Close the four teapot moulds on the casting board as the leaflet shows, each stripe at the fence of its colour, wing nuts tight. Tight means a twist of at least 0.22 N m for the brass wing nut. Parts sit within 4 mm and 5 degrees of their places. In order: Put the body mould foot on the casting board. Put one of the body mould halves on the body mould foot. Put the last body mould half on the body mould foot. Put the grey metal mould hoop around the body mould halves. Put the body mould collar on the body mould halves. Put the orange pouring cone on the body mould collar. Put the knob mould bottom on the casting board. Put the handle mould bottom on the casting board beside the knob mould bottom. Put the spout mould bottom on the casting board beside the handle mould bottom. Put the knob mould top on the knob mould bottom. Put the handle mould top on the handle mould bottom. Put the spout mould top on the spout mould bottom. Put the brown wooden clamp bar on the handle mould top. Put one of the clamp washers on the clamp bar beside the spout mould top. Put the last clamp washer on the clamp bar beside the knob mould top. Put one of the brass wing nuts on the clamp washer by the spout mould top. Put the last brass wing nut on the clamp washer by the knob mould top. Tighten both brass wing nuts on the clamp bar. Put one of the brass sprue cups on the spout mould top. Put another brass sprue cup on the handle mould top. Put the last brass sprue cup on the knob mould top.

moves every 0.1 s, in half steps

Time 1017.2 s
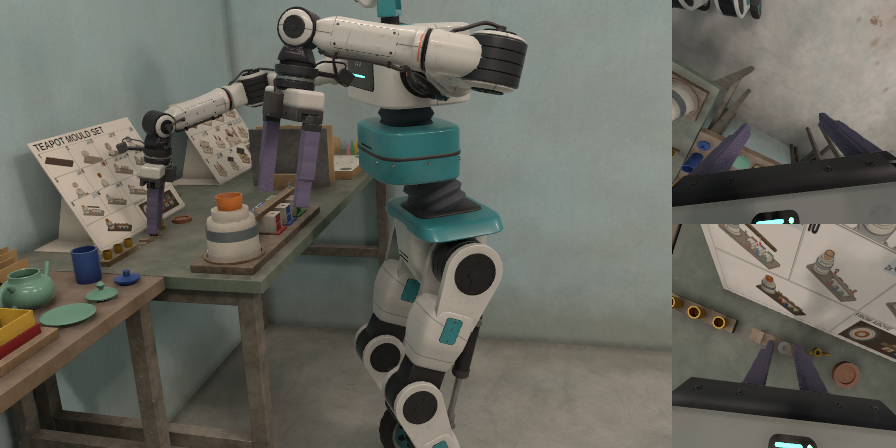C516 R379617660483598500501500600037e444536711 L474564521482598490549500413128e558514510

R500514500
hold
hold
R500500500500500500463
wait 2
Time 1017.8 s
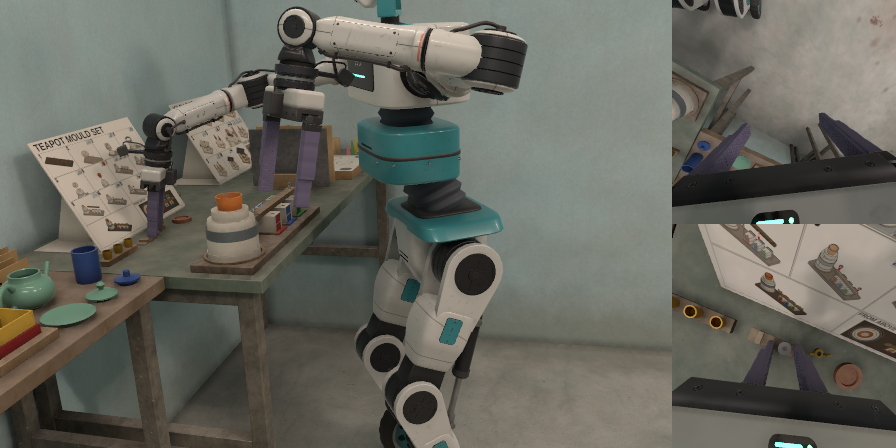C516 R379618660483598500501500600034e444537711 L474564521482598490549500413128e558514510

hold
hold
hold
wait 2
R500488500
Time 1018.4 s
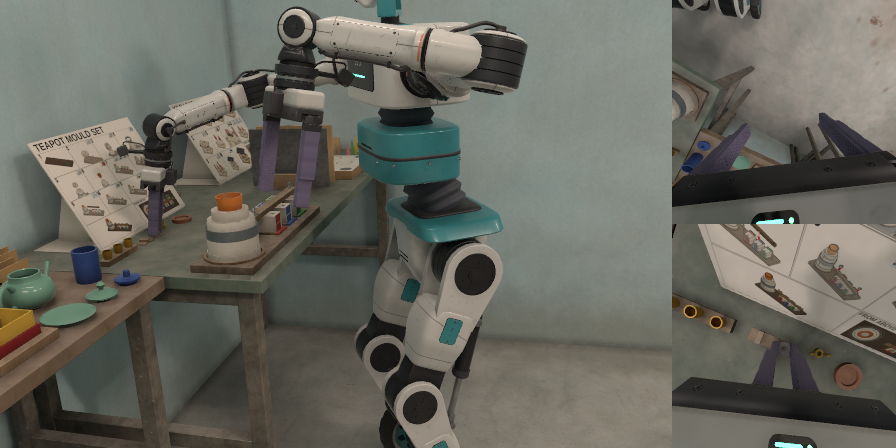C516 R379618660483598500501500600022e444537711 L474564521482598490549500413128e558514510

R502472501
R504448501500498500500
R511432504500490500500
R534430513500466500500
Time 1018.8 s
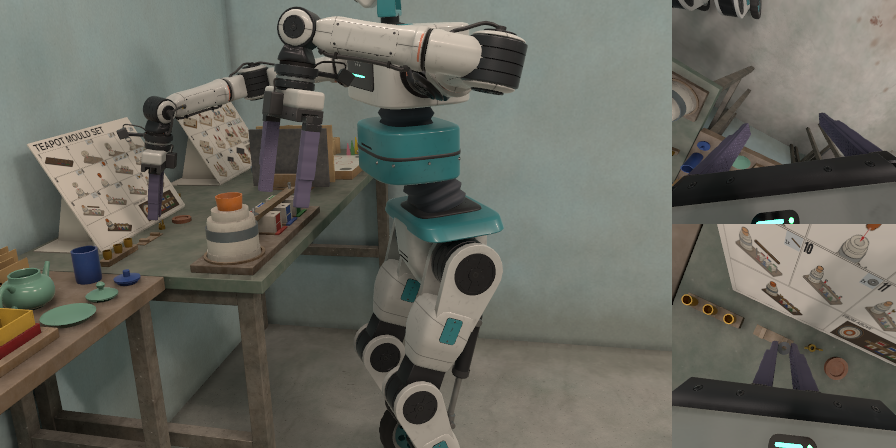C516 R381606661482598499495500600022e444532715 L474564521482598490549500413128e558514510

R559440520501442498500e511466577
R576462526501424498500e521472587
R586482528501416498500e528488585
R591492530501412498500
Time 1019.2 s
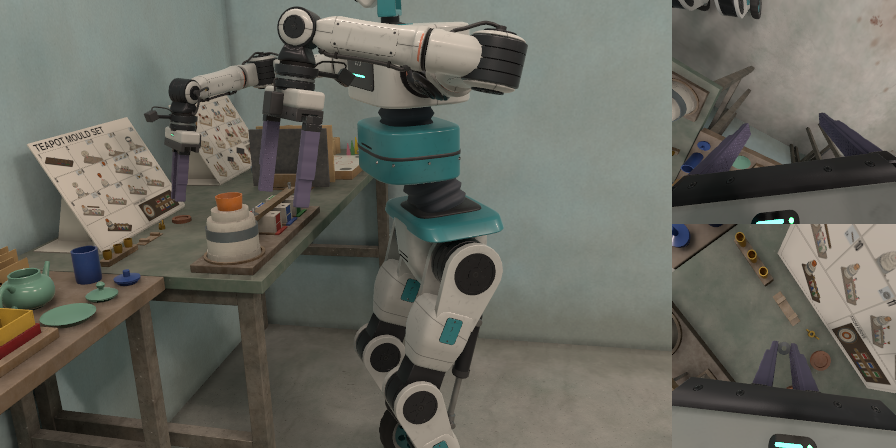C516 R397598667484598490442499581022e448527734 L474564521482598490549500413128e558514510

R593492531501412496500
R593492531501412496500
R593492531501410496500
R592492533501410498500
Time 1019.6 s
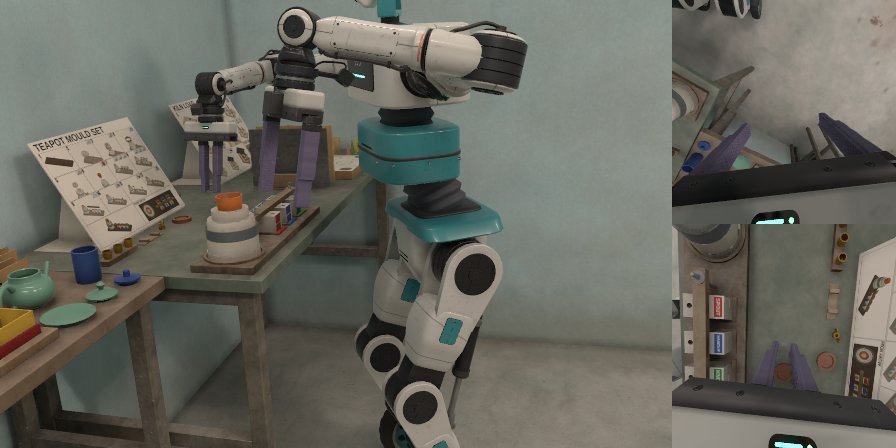C516 R417596674494598484404499528022e457527749 L474564521482598490549500413128e558514510

R592494535501410498500
R592494535501412496500
R592492535501412496500
R592492535501410496500e533490536
